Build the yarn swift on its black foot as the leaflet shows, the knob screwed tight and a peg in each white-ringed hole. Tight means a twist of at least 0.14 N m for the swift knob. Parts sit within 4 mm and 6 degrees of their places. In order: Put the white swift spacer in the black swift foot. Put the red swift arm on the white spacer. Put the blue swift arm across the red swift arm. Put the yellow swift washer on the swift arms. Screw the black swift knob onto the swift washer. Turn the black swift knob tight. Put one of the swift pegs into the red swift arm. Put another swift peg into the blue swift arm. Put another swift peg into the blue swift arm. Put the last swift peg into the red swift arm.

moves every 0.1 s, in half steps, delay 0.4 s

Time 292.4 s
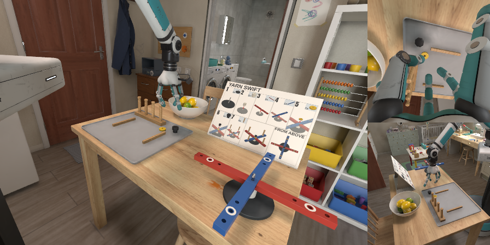C524 R480564453500600499401500483040t500473646i613463629m517522647r483523647l389464631e436438385

R498500496
hold
hold
R499518498t500496500m502503500r498503500
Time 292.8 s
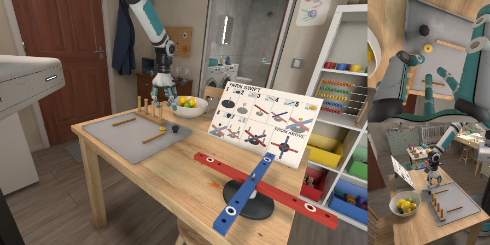C524 R475568460500600499403500477040t500473646i613463629m517522647r483523647l389464631e434443390

R500542500502500499500
R500560500
R499566498
R498570496
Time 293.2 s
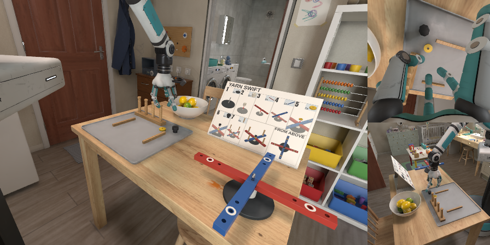C524 R475570460500600499403500477041t500472646i613463629m517523647r483523647l389464631e434444390

R499572498
R499570498
R498564496
R498548496
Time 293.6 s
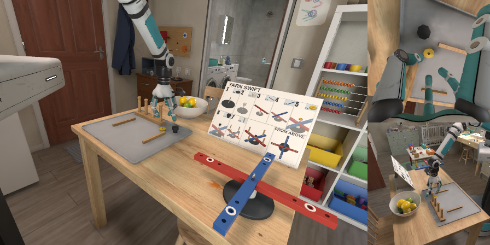C524 R475585460500600500403500477047t500469646i613463629m519525647r481525647l388464631e436453394

R499530498
R499512498
hold
hold
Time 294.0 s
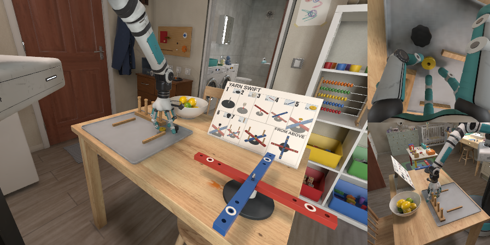C524 R475599460500600500403500477047t500469646i613463629m519525647r481526647l388464631e438464397

Rt500503500m498498500r502497500l499499499
Rt500505500m497496500r503496500
hold
Rt500504500m497496500r503496500l499500499
Rt500504500m497497500r503496500
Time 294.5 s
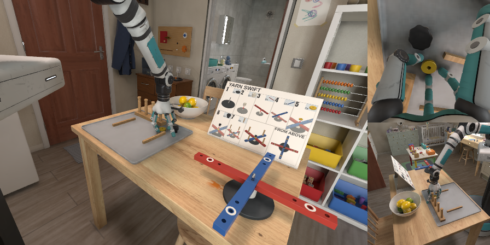C524 R475600460500600500403500477046t500469646i613463629m518525646r482525647l388464630e438465398

Rt500504500m497497500
Rt500504500m497497500r503496500
Rt500501500m500499500r500499500
Rt500505498i499501501m498496498r502496498l499500499
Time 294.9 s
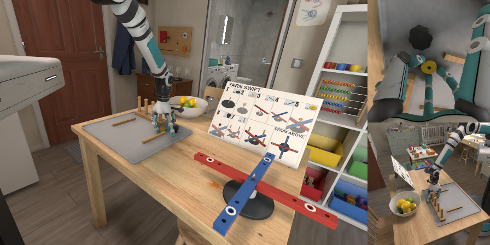C524 R475600460500600500403500477034t500475646i613463629m515520646r485520646l388464630e438465398

Rt500509495i496502504m495493496r505493496l502501502
Rt500512494i494502505m494492495r506492495l506502505
Ri494502505l507502506
Ri494502505m494492496r507492496l507502505
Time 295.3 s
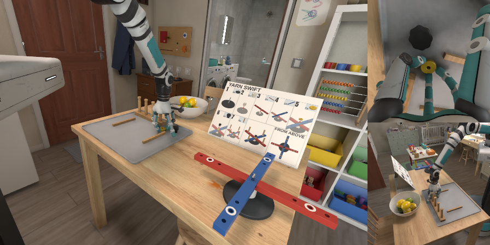C524 R475600460500600500403500477031t500476647i612463630m514519647r486519647l389464631e438465398

Ri494502505l506502504
Ri494502505l505501503
Rl506502504
Rl506502504
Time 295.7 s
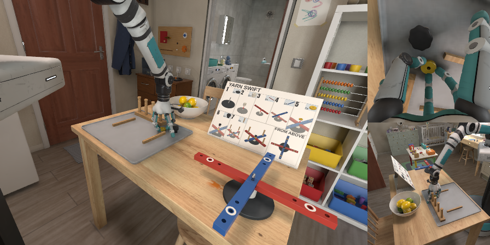C524 R475600460500600500403500477029t500478646i606466636m513518646r487518646l396466637e438465398

R498486496
R498460496
R497426499
R496402497
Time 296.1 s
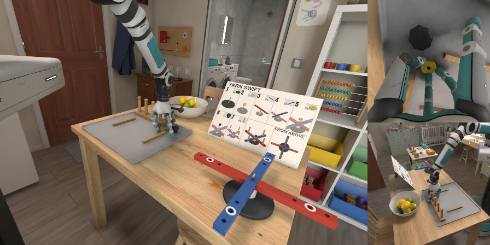C524 R475600460500600500403500477029t500478646i600468640m514518646r487518646l403469642e438465398

R500392496
R503392492500502500500
R514406475501504502500
R535432449499506503500
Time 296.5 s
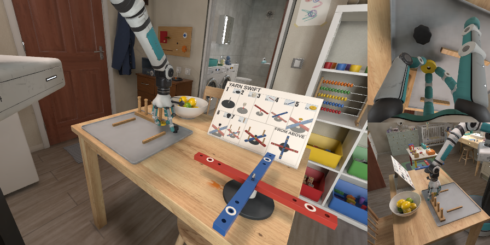C524 R475586460501600500403501477029t500478646i600468640m514518646r487518646l406469643e436454395

R551458427498508501500
R558480415500510500500
R560492411500510500500
R562496410500510500500
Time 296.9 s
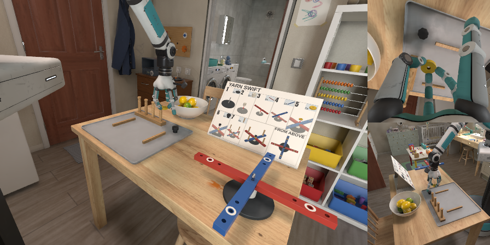C524 R479567454500600501402500480029t500478646i600468640m514518646r487518646l406469643e436440387

R560496411497510499500
R560494411497510499500
R560494411500510500500
R560494411500510500500
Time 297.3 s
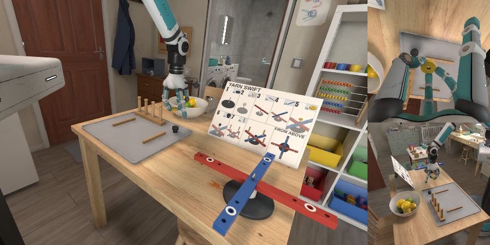C524 R492564436500600501401500487029t500478646i600468640m514518646r487518646l406469643e442434377

R560494411499510498500
R560494411499510498500
R560496411500510500500
R560496411500510500500
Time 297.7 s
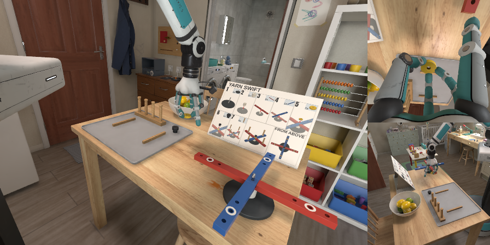C524 R506564416499600501400499495029t500478646i600468640m514518646r487518646l406469643e448432368

R562494410499510498500
R560494411499510498500
R560494411500512500500
R560494411500512500500
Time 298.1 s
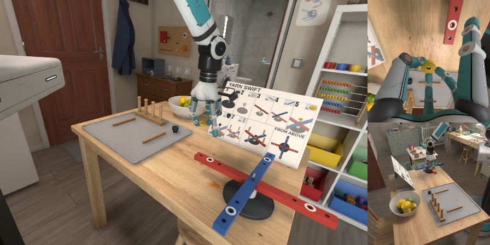C524 R520563397499600501400499503029t500478646i600468640m514518646r487518646l406469643e455432358

R560496411497510499500m493493496r508492495l501500500
R560496411497510499500
R560498414499510498500
R556506416500510500500t500510495l502501501
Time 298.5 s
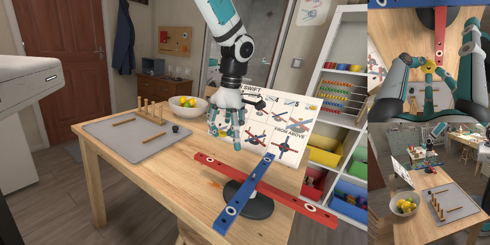C524 R534562378500600501401500511029t500478646i600468640m514518646r487518646l406469643e461434349

R544516433500508500500
R525524461
R510520484m493492495l502501501
R502508495
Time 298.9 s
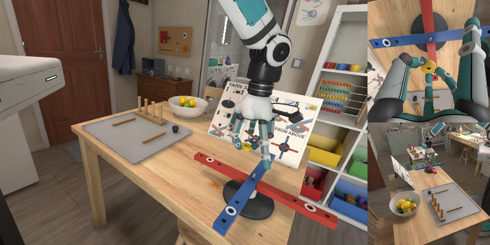C524 R548563359500600500402499519029t500478646i600468640m513519646r487518646l407470644e468440340

hold
R497498499
hold
hold
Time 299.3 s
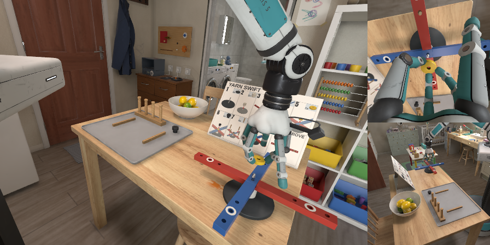C524 R552567353499600500402499520029t500478646i600468640m513519646r487518646l409471645e471444338

R498522501
R499544503
R501546502
R503534501
R499518498
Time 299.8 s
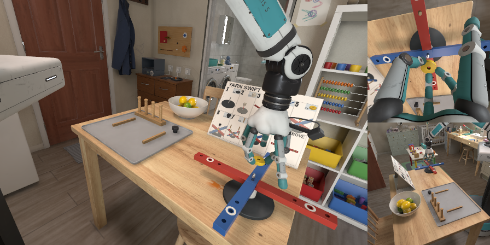C524 R552569354500600500402500520029t500478646i600468640m513519646r487518646l410471645e471445338

hold
hold
R497498499
hold
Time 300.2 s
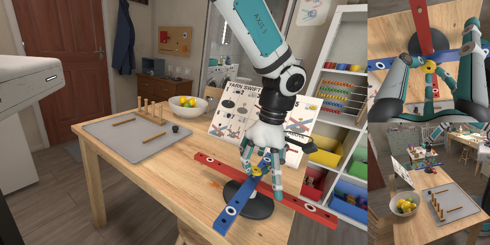C524 R552577354499600500402499520029t500478646i600468640m513519646r487518646l410471645e474450339

hold
R498502496
R498508496
R499510498
R499506498
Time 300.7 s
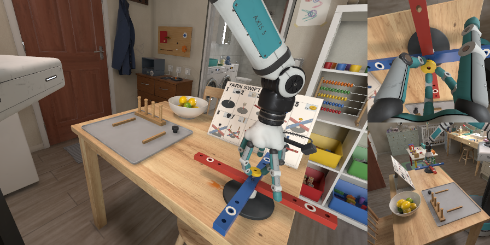C524 R552577354500600500402500520029t500478646i600468640m513519646r487518646l410471645e474450339

R499502498
hold
hold
hold
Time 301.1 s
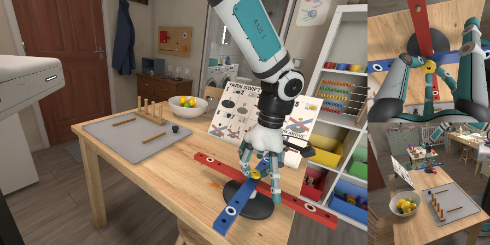C524 R552579354500600500402500520029t500478646i600468640m513519646r487518646l410471645e475451339

R499506498
R499514498
R497518499
R497514499
R497508499
hold
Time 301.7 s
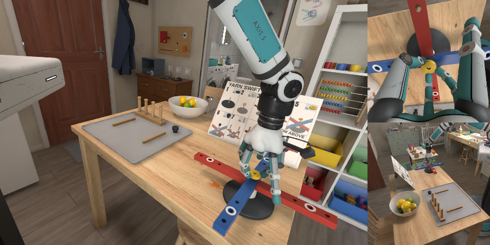C524 R552580354500600500402500520029t500478646i600468640m513519646r487518646l410471645e475452339

hold
Rt500507497m495494497r506493496l501500500
Rt500502499m498498499r502498499
Rt500499500m500501500r500501500l499500500
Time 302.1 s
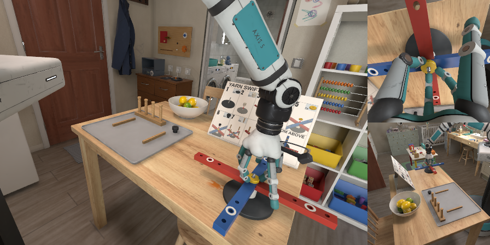C524 R552583354500600500402500520029t500478646i600468640m513519646r487518646l410471645e476454339

Rm500501500l499500500
Rm500501500r499501500
Rt500499500m500501500r499501500
Rt500497500m502503500r498503500
Rt500492500i504499497m504506500r495507500l493498496
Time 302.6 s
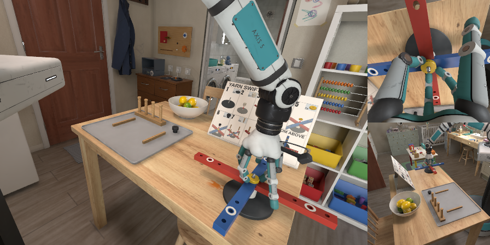C524 R552583354500600500402500520032t500476646i600468640m514520646r486519646l410471645e476454339

Rt500491500i506498495m505507500r494508500l487496492
Rt500492500i506498495m505507500r495507500l487496492
R499494498t500495500i508497493l488496491
R497474499500502500500t500498501i509497492m501502501r499502501l488496490
R494450505500506500500t500502500i506498495m499498500r501499500l492497493
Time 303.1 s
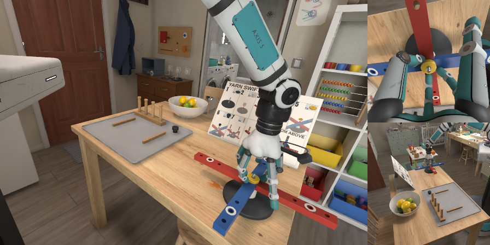C524 R552583354500600500402500520044t500470646i602467638m517524646r482524646l404469642e476454339

R483436524502516499500t500508498i499500501m496494498r504494498l499499500
R472436541500526500500t500502500i501500499m499498500r501498500l498499498
R467450550500532500500t500501500m499499500r500499500
R464466554500534500500t500504499i498500501m497497499r502497499l502501501
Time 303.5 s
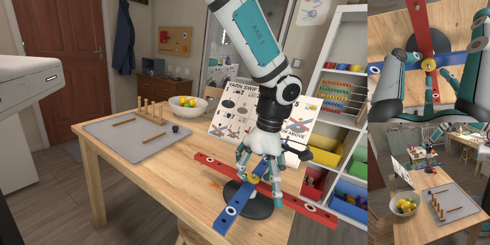C524 R552578355500600500403500522052t500466646i612464630m520528647r480528647l389464631e474450339

R464476557500534500500t500500501i501499499m499500500r500500501l499500499
R465476556500534500500t500498501m501501501
R464478552500532500500
R468478548500530500500
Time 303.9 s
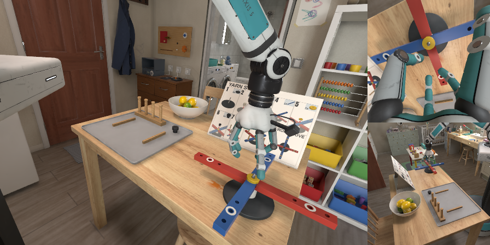C524 R545567366500600500410500544044t500470645i611464630m518524646r482525646l389464630e468441344

R475484535501522502500
R484490522501514502500
R491496509500508500500
hold
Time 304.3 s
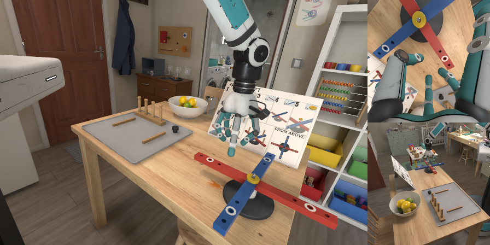C524 R537563378501600500424501565046t500469646i613463629m518525647r482525647l388464629e462436349

hold
hold
B501500504
B504501516
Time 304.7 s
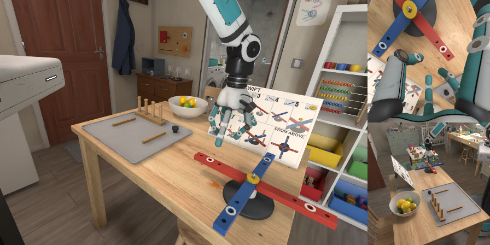C524 R535562381501600499429501570047t500468646i613463629m518525647r482525647l388464629e461435351

B508502533
B512503548
B515504558
B516504564
B515504564
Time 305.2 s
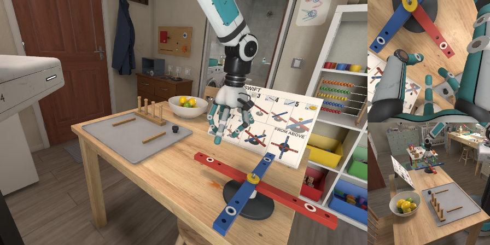C524 R534562389501600500425501566047t500468646i613463629m518525647r482525647l388464629e461435356

B514504559
B512503549
B508502534
B504501517
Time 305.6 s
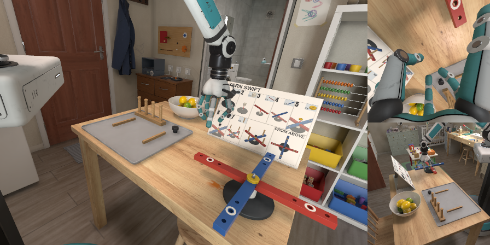C524 R524562420501600500414501551047t500468646i613463629m518525647r482525647l388464629e459435373

hold
hold
hold
hold
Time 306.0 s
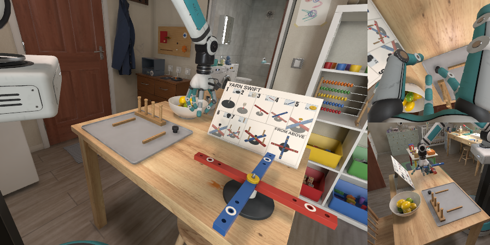C524 R516562437501600499409501542047t500468646i613463629m518525647r482525647l388464629e457435383

R488498508500508500500m499500500r501499500
R475498517500516500500t500502499m499499499r502498499
R463498528500522500500t500506498i497501502m497496498r503495498l502501502
R455498536500528500500t500501500i500501500m500499500r501499500l499500500
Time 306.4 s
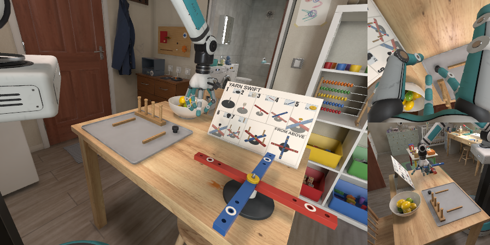C524 R516562437501600500409501542047t500468646i613463629m518525647r482525647l388464629e457435383

R452500538500530500500t500503499i499501501m498497499r502497499l501500501
R452500538503532501500t500498501i502499498m501501501r499502501l499499499
R452500538503532501500
R451502536500530500500
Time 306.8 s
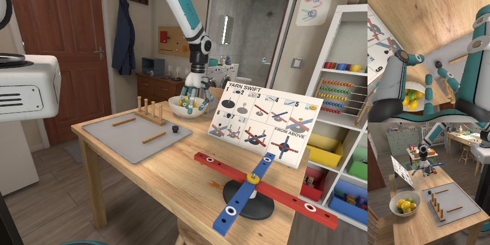C524 R509562443501600499417501556040t500472645i611464631m517523645r484522646l388464630e453435386

R453510535500528500500
R460516531501526502500
R474522520501518502500
R486522507
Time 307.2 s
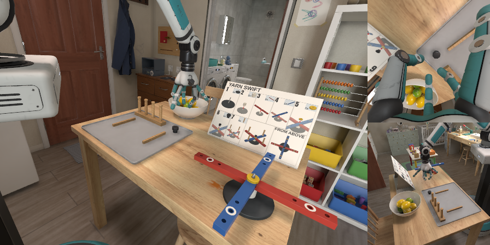C524 R498563452501600500433501574042t500470646i612463629m517524646r483524647l388463629e448435391

R494512501502502499500
hold
R498498496500500500500
hold
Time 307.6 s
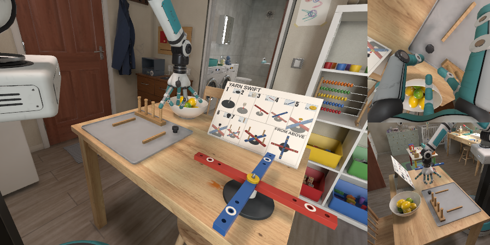C524 R492567457500600499444500583043t500470646i613463629m517524646r483524647l388463629e447438395

R501502497
R499522494
R496546493
R496568493501500502500
R498578496
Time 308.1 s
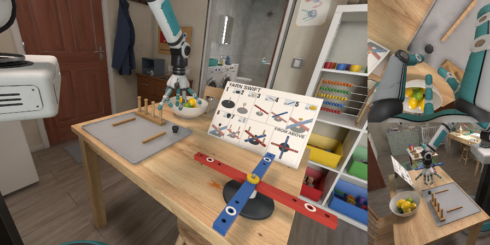C524 R492568457500600500444501583043t500470646i613463629m517524646r483524647l388463629e447438395

R500582496
R498576496
R498560496
R499538498
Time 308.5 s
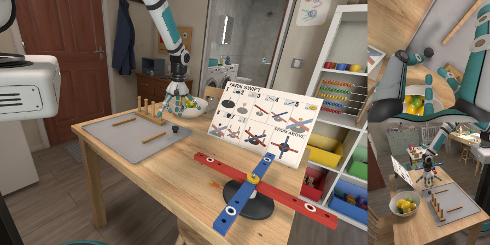C524 R491580456499600500444500583043t500470646i613463629m517524646r483524647l387463629e450446399

R499516498
R499502498
hold
hold
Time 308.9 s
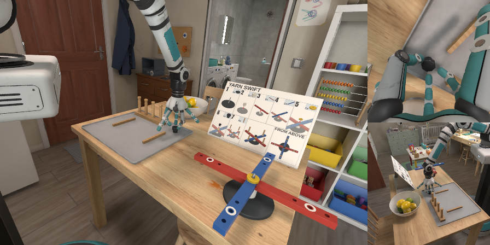C524 R491596456499600500444500583043t500470646i613463629m517524646r483524647l387463629e453456402

Rt500503500m498498500r502497500
Rt500504500m497497500r503496500
Rt500504500m497496500r503496500
Rt500504500m497496500r503496500
Rt500504500m497496500r503496500
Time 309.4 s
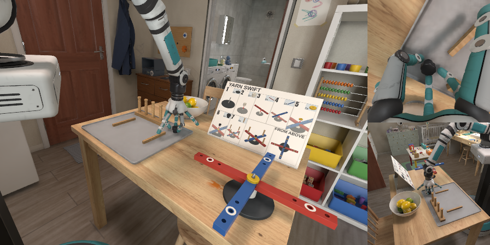C524 R491597456500600500444500583042t500471646i613463629m517523646r483523647l387463629e453456403

Rt500499500m497496500r500499499
Rt500502499m499498499r502497498
Rt500509496i497501503m496494496r505493496l503501503
Rt500513494i495502505m495493495r507491495l506502505
